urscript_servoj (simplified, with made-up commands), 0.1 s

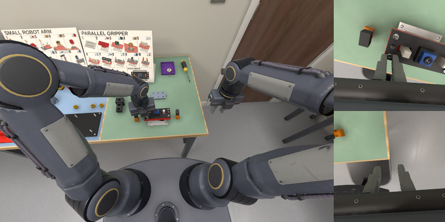R joints 14 1 18 119 -23 62 15, 337 -248 172, 0 0 -100, 0 -100 0, 32. L joints -28 31 -6 115 -23 44 52, 381 81 77, 0 0 -100, 20 -98 0, 9. Torso joints 432. Base. Head -4 58. Camera 40 -6 671, 53 -4 -85, -7 -100 0
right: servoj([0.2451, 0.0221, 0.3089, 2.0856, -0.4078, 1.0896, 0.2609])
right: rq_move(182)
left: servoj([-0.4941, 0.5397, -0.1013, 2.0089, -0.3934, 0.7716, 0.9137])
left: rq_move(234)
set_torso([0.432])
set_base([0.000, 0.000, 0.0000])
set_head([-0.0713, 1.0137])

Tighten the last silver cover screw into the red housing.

left: servoj([-0.3865, 0.5350, 0.0214, 2.0067, -0.4726, 0.7983, 0.4625])
left: rq_move(241)
